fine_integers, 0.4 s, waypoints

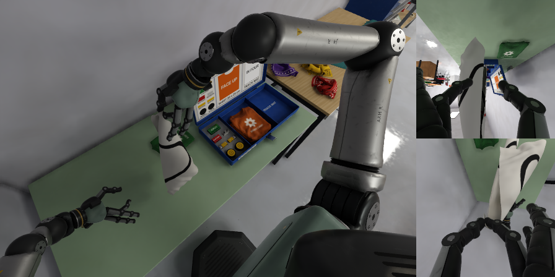R 551 -68 640, 42 45 -79, -90 11 -41, 0, tips 0 -9 145, 23 78 145, 0 3 148, -23 77 145. L 571 184 290, 9 -79 -61, 99 5 9, 45, tips 0 32 145, 23 -102 129, 0 -31 147, -23 -103 129. Base. Camera 216 70 1053, 38 -36 -85, -66 -75 3
55068,-6780,63963,-17530,17633,328,0,0,-879,14484,2303,7791,14474,0,317,14783,-2303,7712,14494,57110,18426,29044,16442,16460,-7117,4531,0,3218,14470,2303,-10244,12905,0,-3083,14684,-2303,-10278,12892,0,0,0

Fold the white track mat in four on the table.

55079,-6792,63970,-17532,17628,326,0,0,736,13692,2303,7825,14466,0,-2337,13179,-2303,7720,14487,57103,18435,29046,16442,16459,-7115,4537,0,3189,14472,2303,-10254,12970,0,-3015,14681,-2303,-10241,12925,-2,2,0
